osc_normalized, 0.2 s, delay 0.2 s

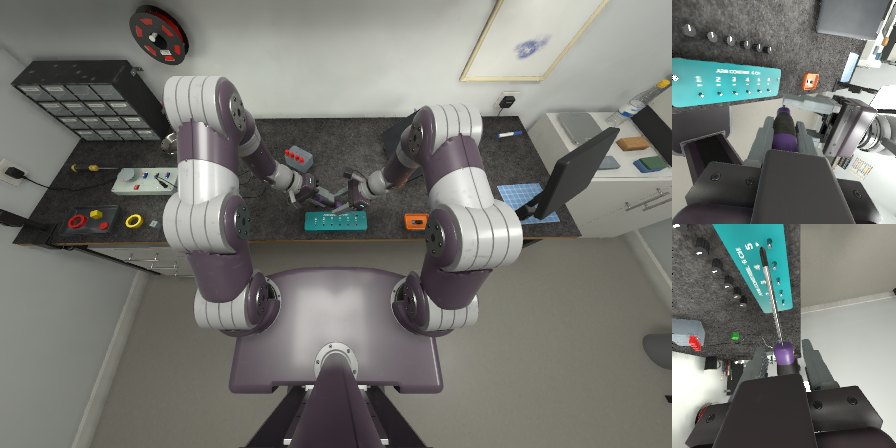R 402 -4 187, 1 70 -71, -100 0 -1, 50. L 402 31 216, 2 -71 -71, -1 -71 71, 30. Base. Head 0 64. Camera 5 0 855, 44 0 -90, 0 -100 0

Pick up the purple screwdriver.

[-0.006, -0.133, 0.117, 0.000, 0.000, 0.000, -0.06, 0.000, 0.000, 0.000, 0.000, 0.000, 0.000, 0.99, 0.000, 0.000, 0.000, 0.000, 0.000]
